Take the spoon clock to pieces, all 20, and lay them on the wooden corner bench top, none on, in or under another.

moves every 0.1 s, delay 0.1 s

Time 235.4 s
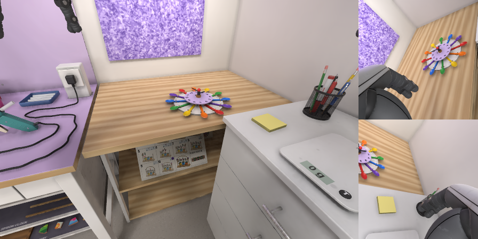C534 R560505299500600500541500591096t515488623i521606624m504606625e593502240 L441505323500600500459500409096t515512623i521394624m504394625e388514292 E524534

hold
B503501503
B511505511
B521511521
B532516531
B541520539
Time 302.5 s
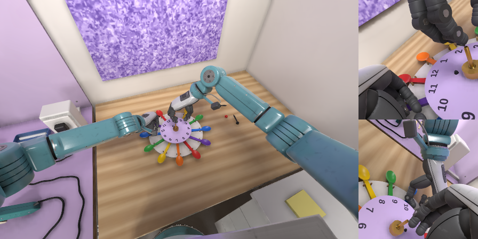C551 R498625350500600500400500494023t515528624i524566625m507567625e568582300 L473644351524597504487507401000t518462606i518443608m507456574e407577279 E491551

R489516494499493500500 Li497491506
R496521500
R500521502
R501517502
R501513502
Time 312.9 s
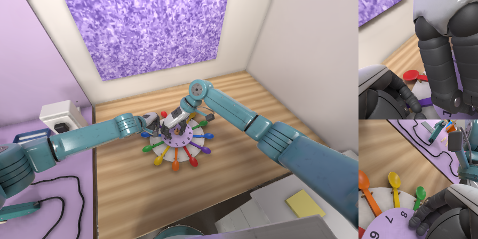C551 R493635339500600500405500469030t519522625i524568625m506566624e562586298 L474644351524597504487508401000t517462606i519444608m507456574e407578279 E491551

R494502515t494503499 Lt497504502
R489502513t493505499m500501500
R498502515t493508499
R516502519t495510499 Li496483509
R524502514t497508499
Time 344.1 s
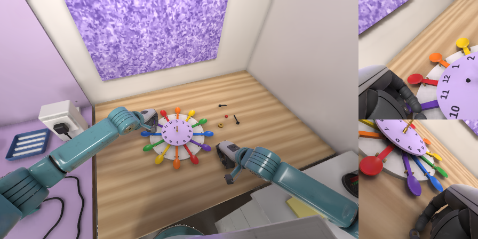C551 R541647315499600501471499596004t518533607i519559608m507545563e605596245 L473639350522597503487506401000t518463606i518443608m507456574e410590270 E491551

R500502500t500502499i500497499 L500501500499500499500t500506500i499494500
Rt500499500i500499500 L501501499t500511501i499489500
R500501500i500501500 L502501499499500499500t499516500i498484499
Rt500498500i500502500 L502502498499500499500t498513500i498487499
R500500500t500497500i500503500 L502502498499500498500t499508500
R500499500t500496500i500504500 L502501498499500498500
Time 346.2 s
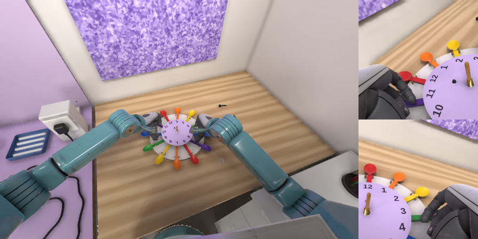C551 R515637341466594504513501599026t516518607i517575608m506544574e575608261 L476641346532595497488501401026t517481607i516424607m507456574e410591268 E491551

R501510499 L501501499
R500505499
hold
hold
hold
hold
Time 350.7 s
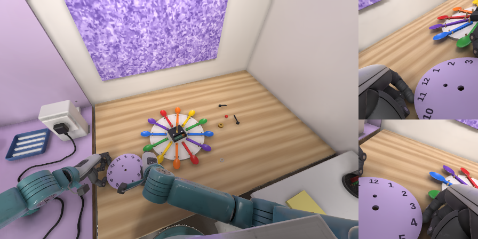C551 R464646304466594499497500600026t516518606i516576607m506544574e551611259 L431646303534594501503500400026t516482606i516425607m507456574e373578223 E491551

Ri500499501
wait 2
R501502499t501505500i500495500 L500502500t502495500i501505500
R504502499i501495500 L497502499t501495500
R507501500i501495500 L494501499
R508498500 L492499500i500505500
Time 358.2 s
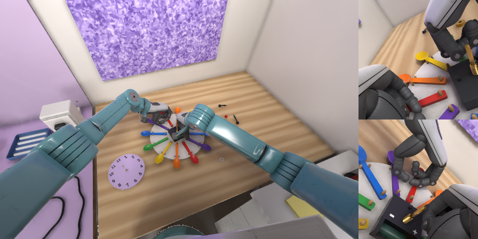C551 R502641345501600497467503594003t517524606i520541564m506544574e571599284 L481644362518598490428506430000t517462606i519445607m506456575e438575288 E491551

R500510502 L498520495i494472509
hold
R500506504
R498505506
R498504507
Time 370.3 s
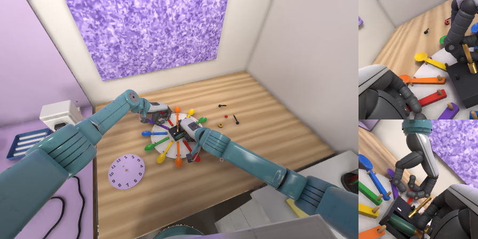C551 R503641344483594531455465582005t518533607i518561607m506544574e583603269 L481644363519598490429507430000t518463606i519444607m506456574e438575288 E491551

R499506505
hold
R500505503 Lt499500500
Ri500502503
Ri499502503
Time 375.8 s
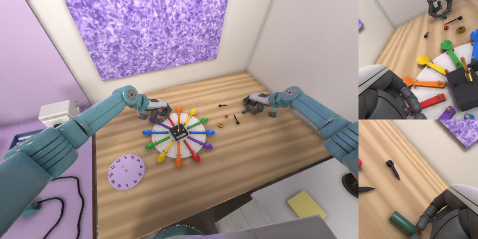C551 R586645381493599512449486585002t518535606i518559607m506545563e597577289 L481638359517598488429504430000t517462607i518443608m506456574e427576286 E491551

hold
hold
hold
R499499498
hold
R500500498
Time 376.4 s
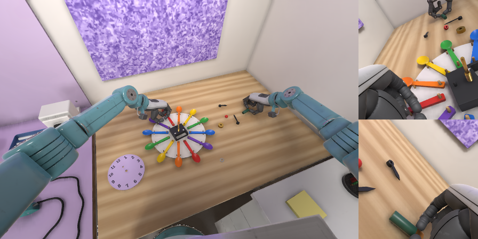C551 R586645380493599512449486585002t518535606i518559607m506545563e598577289 L481638359517598488429504430000t517462607i518443608m506456574e427576286 E491551

hold
hold
hold
R500499500t500505498i501494497 L499500496t500505500i499495500
R500498500t500501500i500499500 L499499491501501500500t500509500i499492499
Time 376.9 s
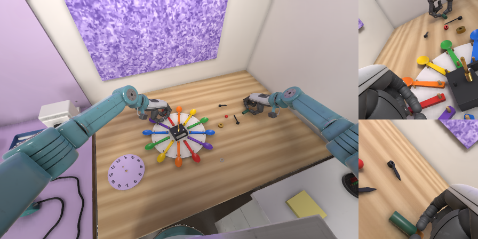C551 R586645380493599512449486585002t518535606i518559607m506545563e598577289 L481638359517598488429504430000t517462607i518443608m506456574e427576286 E491551

R500495500t500499500i500501500 L498499484501502501500e477503492
R500492500t500498500i500502500 L497499478501502502500t500504500i500497500e471502491
R500488500t500497500i500503499 L496498472502502502500
R497485499500499500500t500496500i499504500m500499503 L496498468502503502500
R485484496499497501500m500499506 L497498467502503502500
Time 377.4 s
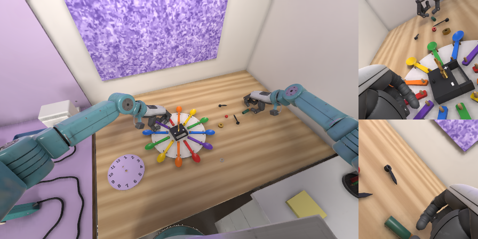C551 R586641380493599512449486585006t518532606i518561607m506545563e601576288 L479637348514599491426504432009t517470607i518436608m506456574e415577282 E491551

R469487492498495501500i500502501m500500506 L499499467501504502500
R453493488497492501500m500500506e503495500 L504498468502504502500
R441498486496490501500i500501500m500500506 L510498470503504503500
R436499484496490501500 L519498477503505503500
R435500484496490501500 L527499485503505503500
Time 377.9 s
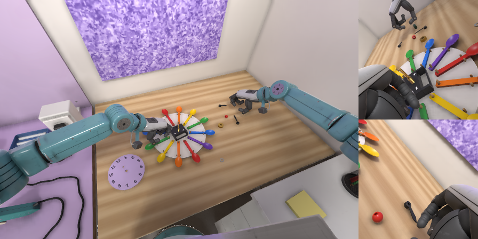C551 R564637375491599506438489578009t518530606i518564608m506544573e603573287 L481637332509599495422504438009t517470607i518436608m506456574e403579275 E491551

R436500484496489501500 L532500494503504503500
R436500484496489501500 L532500501502504503500
R436500484496490501500 L531501505502504502500
R436500484496490501500e472504516 L530502506503503502500
R437501484496490500500e469502516 L527504505503502502500
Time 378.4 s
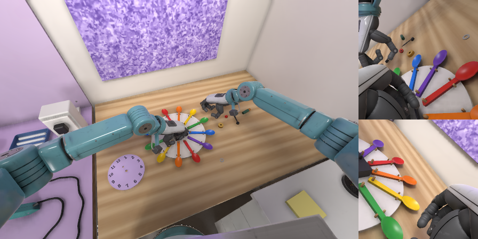C551 R530637366489599497425494566009t518530606i518565608m506544574e593577293 L497637331504600499417503444009t517470607i518436608m506456574e413581279 E491551

R441502485496490500500 L522506504502502501500
R454509488497492500500 L514509503
R469515492498495500500 L507511501
R484516496 L503512501
R495514499 L501512500
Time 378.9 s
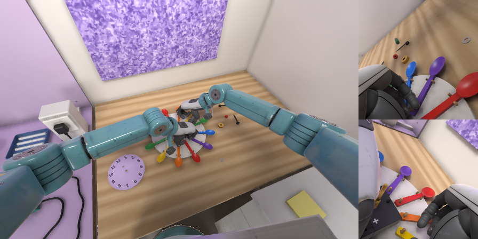C551 R506641360490599490417497555009t518530606i518565608m506544574e577579299 L505641332502600501416503446009t517470607i518436608m506456574e423582281 E491551

R500511500 L500510499
R501507500 L500507500
R500503500
hold
R500503500t500499500 L499503500
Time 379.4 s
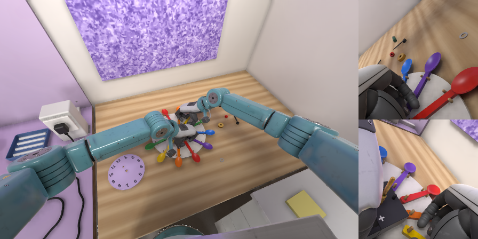C551 R505644360490599490417497555009t518530606i518565608m506544574e574581299 L506644333503600501416503446009t517470606i518436608m506456574e425584280 E491551

Rt499499500 Li499499500
Rt499499501 Lt500501500
Rt499499501
Rt500504501i500495500 Lt500495500i500504500
Lt500496500
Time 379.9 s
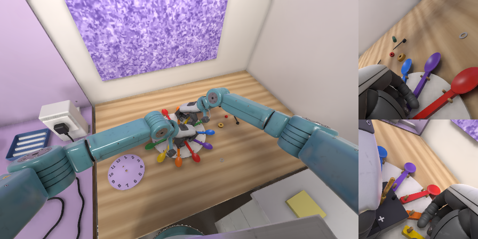C551 R505644360490599490417497555010t518529606i518565608m506544574e574581299 L506644333503600501416503446009t517470606i518436607m506456574e425584280 E491551

Rt500504500i500495500 Lt500496500i500505500
Rt500503500i501495500 Li500505500
Ri501495500 Lt500498500
Rt500499500i501495500 L499503500500500501500t500503500i500505500
Rt500497500i500495500 Li501505500
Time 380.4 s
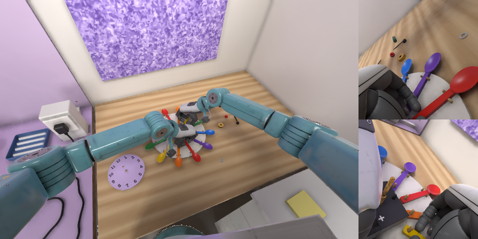C551 R505644360490599490417497555002t518534607i519557608m506544574e574581299 L506644333503600502416503446003t517467606i518442608m506456574e425584280 E491551

Rt500501499i500499499 Li501505500
Rt500504498i500498498m500500499 L498503500i501505500
Rm500500497 Lt501498500i500501500
Rt500504499 Lt501495499i500502498m500500498
Ri501495498m500500497 Lt501495498i501503497m500500497
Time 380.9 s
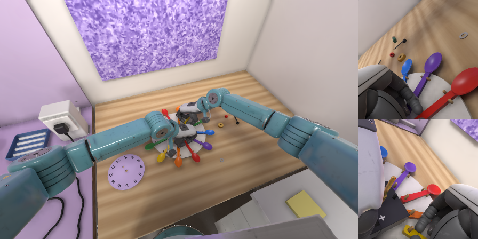C551 R505645360490599490417497555001t518534606i519556608m506544572e574581299 L506644333502600502416503446002t517469606i519446608m506456574e425584280 E491551

Rt501504498m500500497 Lm500500497
R500501500 L499502500t501496498i501506497m500500497
Rt500506498i501494497m500500497 L499501500t500496498i500507496m500500497
R500500500
R500498500t500507497i501493496m500500497 L499499501500500500500t501495497i502508495m500500497
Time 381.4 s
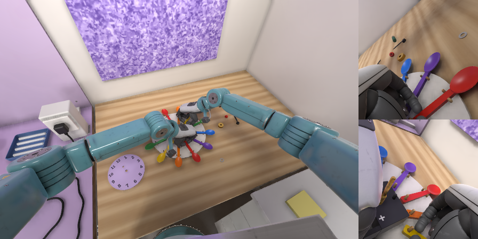C551 R505644360490599490417497555001t518534606i519556608m506544567e574581298 L505644332502600501416503446001t517466606i519444608m506456569e425584280 E491551

R500496500t501508496i502491495 L499496501
R500492501 L499493501t501494496i502509494m500500497
R500490500t501509496m500501498 L500490500t500492496i501511494m500500497
R500489500 L500489500e496493504
R500489500 L500489500i501510495m500499498
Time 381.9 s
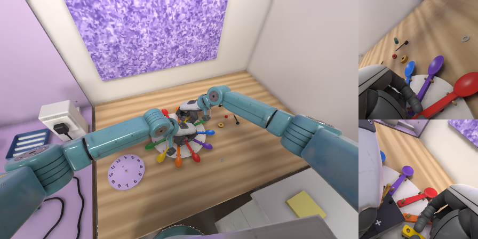C551 R505641360490599490417497555001t518534607i520556608m506545564e575580299 L505641332502600502416503446001t518466607i519445608m507456565e424583281 E491551

R500492500 L500492500
R500496500 L500496500
hold
hold
hold
R504496504 L495496491500506500500
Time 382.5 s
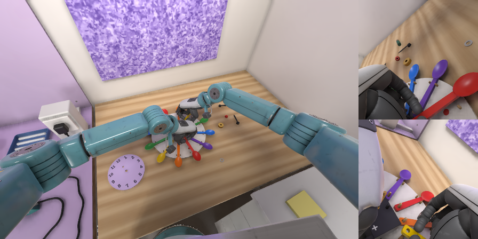C551 R505638360490599490417497555001t518534607i520556608m506545564e577579299 L505638332502600502416503446002t518467607i519445609m507455564e423581282 E491551

R509492510500501500500 L488492481500513500500
R518493519500504500500 L477493469500522500500
R525498527499505500500 L470498459499529500500
R528504530500506500500 L468502453499533500500
R525508528500506500500 L470505455499532500500
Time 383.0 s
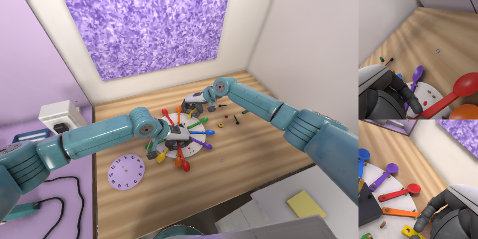C551 R512636367489599490419497559001t518534607i520556608m506545564e576577301 L497636321502600501404503472002t518467607i519445609m507455564e411578279 E491551

R518514519 L477513466499525500500
R510518510500502500500 L485521479499516500500
R504519504 L493522490
R501517501 L498518496499502500500
R500512500501500499500 L500513499
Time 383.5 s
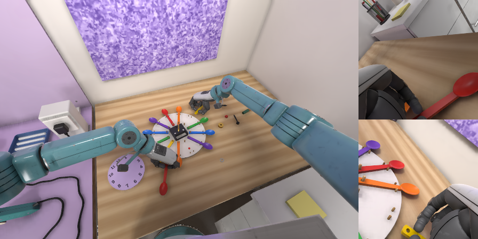C551 R520643375488599490423497564001t518534607i520556608m506545564e569577302 L486643306503600500400503509002t518467607i519445609m507455564e403580274 E491551

R500508500 L500509500
R500504500
hold
hold
Rt500505498i500495498 Lt500496497i501505497
R500501500t500501500i500499500 L500502500t500500501i500501500
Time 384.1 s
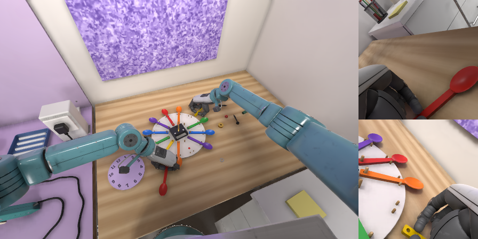C551 R520646376489599491423497564001t518534607i520556608m506545564e567578303 L486646306503600500400503510002t518467607i519445609m507455564e404581274 E491551

R500498500t500499500i500501500 L500499500t500501500i500499500
R501494500t500498500i500502500 L500494500t500502500i500498500
R500488500t500497500i500503500 L500488500t500503500i500497500
R500483498t500494500i499508499m500499505 L499483501500499500500t500507500i499491500m500501504
R501480490500498500500t500496500m500500506e526495497 L495482509500495500500t500504500i499492499m500501507e493488504
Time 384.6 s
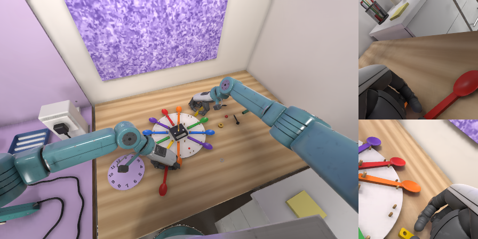C551 R520643376489599491423497564005t518532607i520558608m506545564e569577302 L486642305503600500400503509006t518469607i519442609m507455564e403580274 E491551

R503481478501495500500t500499500i499505500m500500506 L489482520499489500500t500500499m500501507
R505488459501491499500i499502500m500500505 L482488535497480500500m500500506
R505496444502487499500m500499504 L475495547496473500500
R503500437502485499500m500499503 L475499553496469499500
R497500437502483499500 L481500553497467499500m500500501
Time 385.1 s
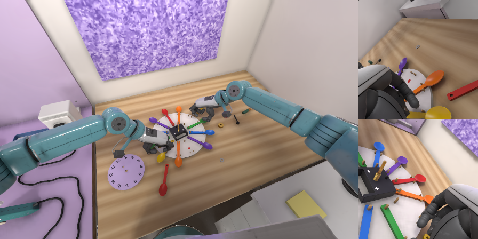C551 R522636357492599493414497552010t518530607i518565608m506544573e588577295 L478636322503600496403502477010t518471606i518435608m507456573e399575275 E491551

R483500443503481498500m500500501e517500488 L492500550497466499500
R468501451504479498500e499502499 L502500547498466498500
R454502466503479499500 L513501543498466497500
R448503479503480500500 L520503539498467497500
R456508489503485500500 L521510530499473498500
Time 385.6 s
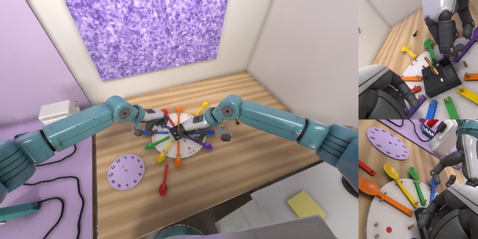C551 R507637332496600498402497519010t518530607i518565608m506543574e593579291 L478637346511599493434502425010t518471606i518435608m507456574e407576279 E491551

R471514494502490500500 L516515521500481499500
R486516497 L509516511501489500500
R495514499 L504515504501496500500
R500511500500500500500 L501511500
R500507500 L501507499
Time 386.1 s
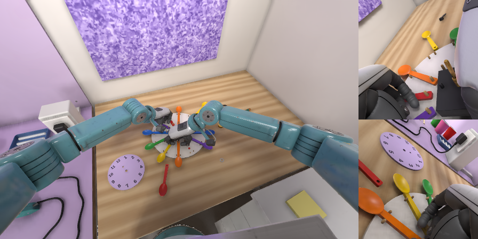C551 R496643330497600500400497506010t518530607i518565608m506543574e582584294 L484644354514599496454502411010t518471606i518435608m507456574e419580282 E491551

hold
hold
Ri499500501 L500503500t500500501
R501502500
hold
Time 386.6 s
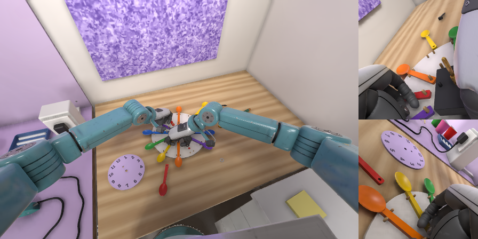C551 R496644330497600500400497506009t518530607i518564607m506543574e581584294 L484644354513599496454503411010t518471606i518435608m507456574e420580282 E491551

hold
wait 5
Ri500501501
hold
Lt500501501
Ri499501501
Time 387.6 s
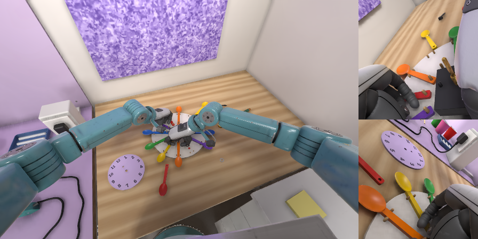C551 R496644330496600500400496506009t518530607i518564608m506543574e581584294 L484644354513599496454503411010t518471606i518435608m507456574e420580282 E491551

hold
hold
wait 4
Lt499500500
Rt500501500i500500501 Lt500499500i500501500
Rt500505500i501495501 Lt500495500i500505500
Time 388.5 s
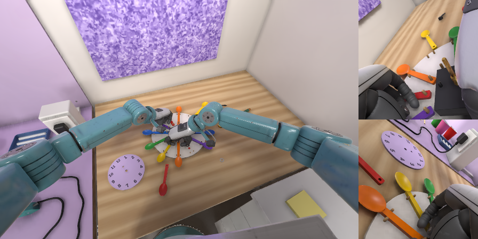C551 R496644330496600500400496506009t518530607i518564608m506543574e581584294 L484644354513599496454503411010t517471607i518435608m507456574e420580282 E491551

Ri501495500
Ri501495500 Li500505500
Rt499499500i500495500 Li501505500
Rt499497500i500495500 Lt500498500i501505500
Rt500497500i501495500 Lt500497500i501505500
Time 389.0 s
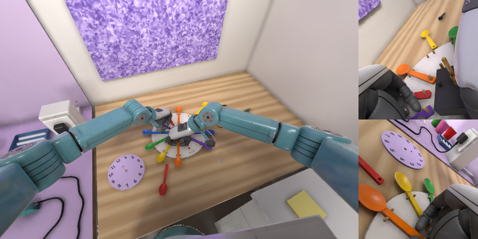C551 R496644330496600500400496506003t518533607i518558608m506543574e581584294 L484644354513599496454503411003t518467607i518442608m507456574e420580282 E491551

Ri501495500 Lt500502500i500505500
Ri500495500 Lt500499498i500502498
Rt500503499i500498499 Lt500497497i500503497m500500498
Rt501506498i501496497m500500498 Lt501495498i501503498m500500497
Rt501509496i502494495m500500497 Lt500496499i501504498m500500497
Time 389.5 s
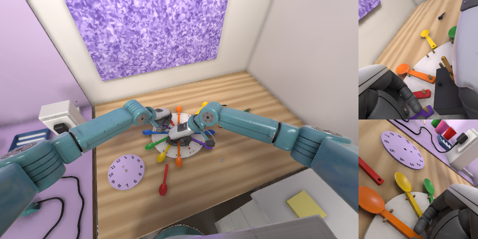C551 R496644330496600500400496506002t518532607i519554609m506543574e581584294 L484644354513599496454503411001t518466606i519444608m507456573e420580282 E491551

Rt501508496i502492494m500500497 Li501505498m500500497
R500502499m500500497 Lt500495498i501506497m500500497
Rm500500497 L500501500
R500501499m500500497 L500500500t500494497i501507496m500500497
R500500499
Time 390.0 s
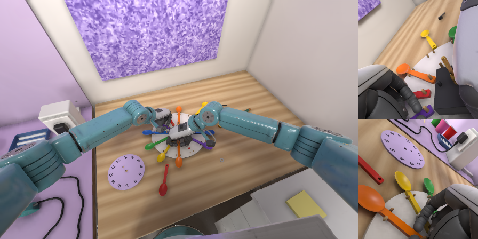C551 R497644330497600500400497506001t519533607i521555608m506544569e581584294 L484644354513599496454503411001t518466606i519444608m507456568e420580281 E491551

R500498499m500500497 L500497500t501493497i502508496m500500497
R500495499 L500495499
R500492500m500500497 L500492500t501491496i502509495m500499498e496494502
R500490500 L500490500
R500489500 L501489500
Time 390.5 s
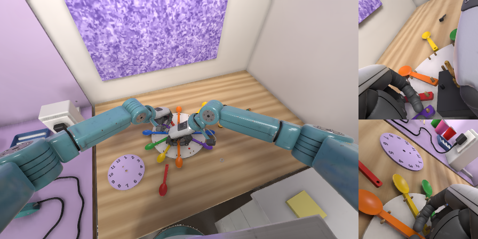C551 R497642330497600500400497506001t519534607i521555608m506544565e582583294 L483642354513599496454503411001t518466607i521445608m507456564e419579282 E491551

R500489500m500501498 L501489500
R500492501 L500492500
Lt501490495i499509494m500500499
hold
hold
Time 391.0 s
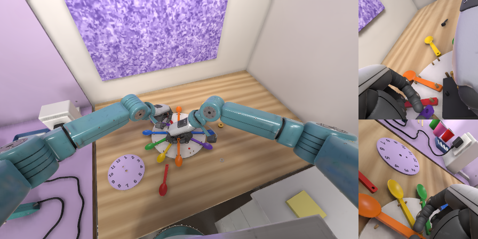C551 R497638330497600500400497506001t519534607i521555608m506545563e583582295 L484638354513599496454503411001t517466607i520445608m507455564e417577282 E491551

hold
hold
hold
hold
R506496495500499500500 L495496503i501508497
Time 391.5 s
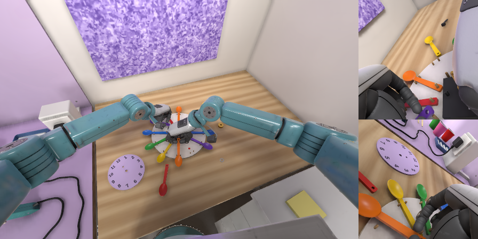C551 R496638330497600500400497506001t519534607i521555608m506545563e583582295 L483638354513599496454503411001t517467608i519446607m507455563e417577282 E491551

R514492490500497500500 L488492507
R526493482500495500500 L475493513
R534498476500494500500 L466498518
R538503473500493500500 L461503520
R536507474500493500500 L464507518
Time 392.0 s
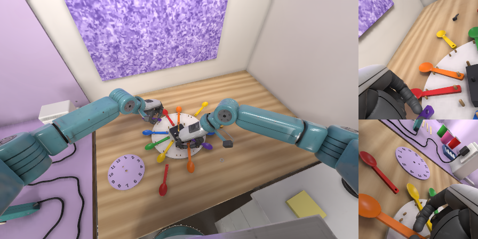C551 R508636322497600500400497499001t519534607i521555608m506545563e593580290 L472636360513599496454502411001t517467608i519446608m507455563e414575283 E491551

R526514481499495500500t500508495i499492496 L475513513t503489493
R515519490499497500500 L486519507
R506520496e501503497 L495520503
R502517499 L498518501
R500512500 L500512500
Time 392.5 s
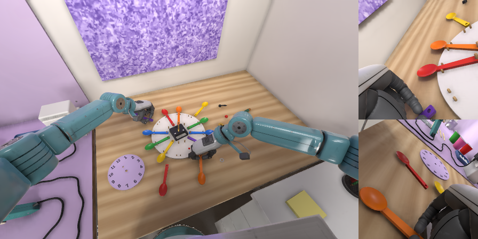C551 R518644315497600500400497492001t519534607i519555608m506545563e602579283 L463644365514599496453502412001t519466607i518445609m507455563e417576283 E491551

R500508500t500505496i501494497 L500507500
R500504500t500503497i501496498 Lt500490496i502509494
Rt500504497 L500505499
Rt500505497i501494497
Rt500506496i501493496
Rt500507496i501492496
Rt500503498i501496498 Lt500495498i501505498
R500502500t501500500i500499500 Lt500500499i500500501
R500500500t500499500i500501500 L500501499t500501500i500499500
